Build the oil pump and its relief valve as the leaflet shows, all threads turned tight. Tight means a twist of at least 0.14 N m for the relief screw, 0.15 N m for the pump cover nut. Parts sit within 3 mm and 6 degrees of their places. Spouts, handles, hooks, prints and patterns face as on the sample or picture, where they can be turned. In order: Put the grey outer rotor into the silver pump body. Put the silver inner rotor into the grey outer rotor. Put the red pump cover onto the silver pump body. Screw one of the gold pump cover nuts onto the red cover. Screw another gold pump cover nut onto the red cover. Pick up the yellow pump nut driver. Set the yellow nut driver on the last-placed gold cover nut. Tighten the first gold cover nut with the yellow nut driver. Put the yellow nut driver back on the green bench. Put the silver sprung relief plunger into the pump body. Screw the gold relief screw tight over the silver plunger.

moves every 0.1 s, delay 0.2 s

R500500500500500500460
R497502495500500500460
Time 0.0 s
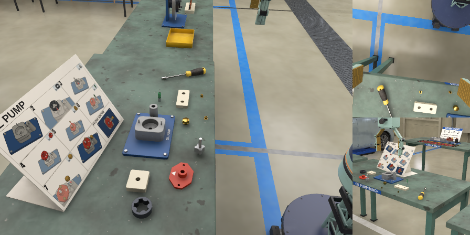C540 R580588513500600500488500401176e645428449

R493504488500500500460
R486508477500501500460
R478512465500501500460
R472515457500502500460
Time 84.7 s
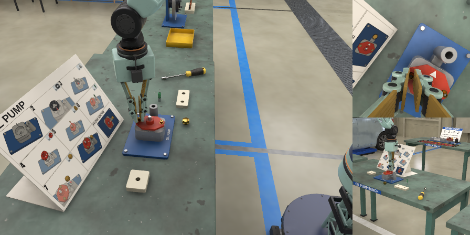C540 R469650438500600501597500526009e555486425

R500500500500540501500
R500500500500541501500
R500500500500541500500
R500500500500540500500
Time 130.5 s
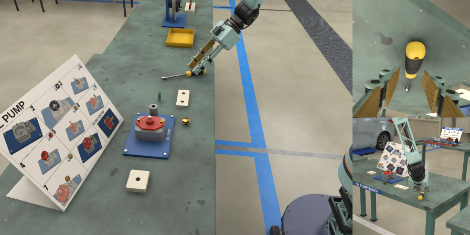C540 R528662548433571478531500405050e612495524

R500504500
hold
R500500500
hold
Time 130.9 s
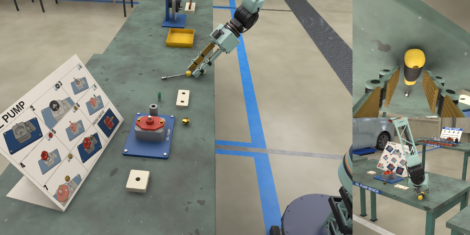C540 R528666548433571478531500405050e611499525

R500500500500500500460
R500500500500500500460
R500500500500500500460
R500500500500500500461
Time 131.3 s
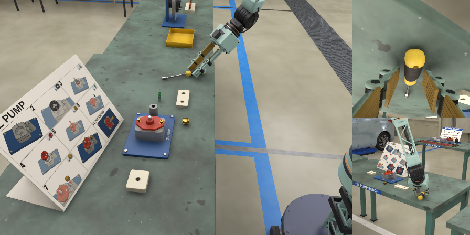C540 R528666548433571478530500405049e611498525

hold
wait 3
R500499500
R500491500
R499481498
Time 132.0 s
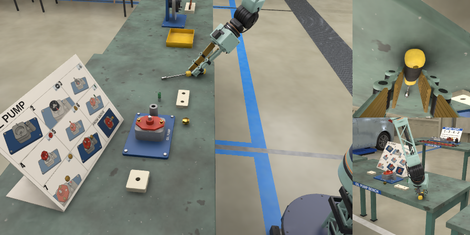C540 R528666548433571478530500405031e611498525

R495468492501497500500
R490459485503494499500
R484458475505488496500
R479463468507483494500
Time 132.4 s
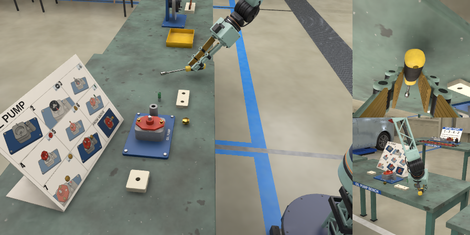C540 R527655545433571478533501406031e613492521

R476472467508480492500
R478478467509479491500
R478482469511480490500
R478483468513481490500
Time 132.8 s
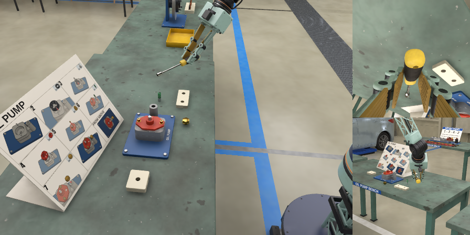C540 R518640532448580471556507418031e607478505

R478483467514481491500
R478484467515481491500
R477484468516482491500
R477484467517483492500
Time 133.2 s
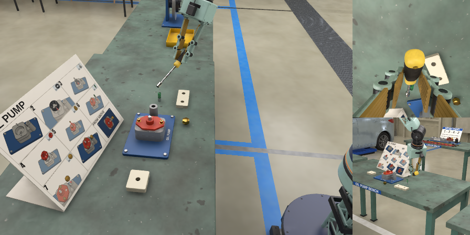C540 R509634520467591474577510437031e597471488

R477483467517483493500
R478483467518484494500
R478484467519484495500
R477484467519484496500
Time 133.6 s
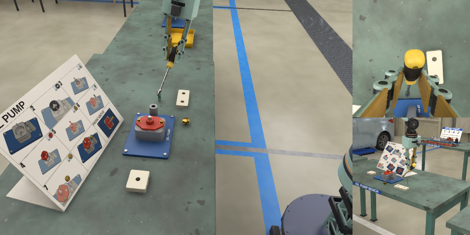C540 R498626504486599494593511466031e588466467

R478483467518484497500
R478484467518484498500
R478484467518484499500
R478483467518484500500
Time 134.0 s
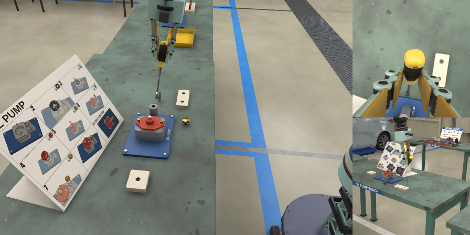C540 R489620492491598517599511490031e582462446

R479484466517484501500
R481485465515483502500
R483487464514483502500
R485488463514483503500
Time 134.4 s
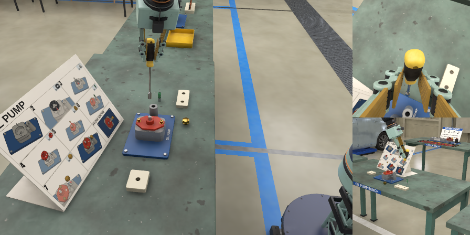C540 R478611476483589542598509520031e580459427

R487490461513483503500
R492492458511482502500
R497495454509482501500
R501499451507483501500
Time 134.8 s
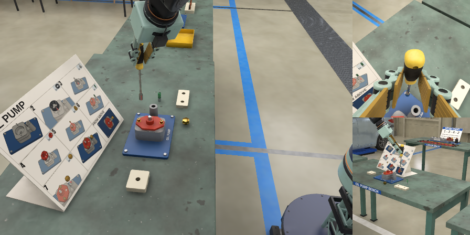C540 R472607461469580552590506543031e581456412

R503503455505486500500
R504507464502491499500
R502511479500495498500
R501512491
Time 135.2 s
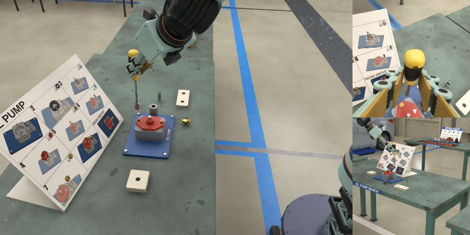C540 R472606439454572552575500566031e584454400

R500508499
R500502500
hold
hold
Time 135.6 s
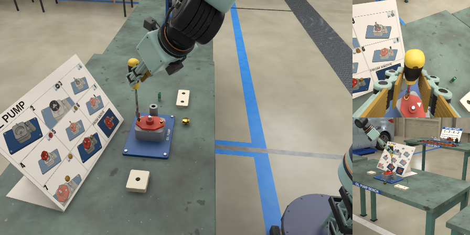C540 R472610434454573551573499568031e583455397

hold
R501501501498500499500
R501502501497500499500
hold
R500500500499500500500
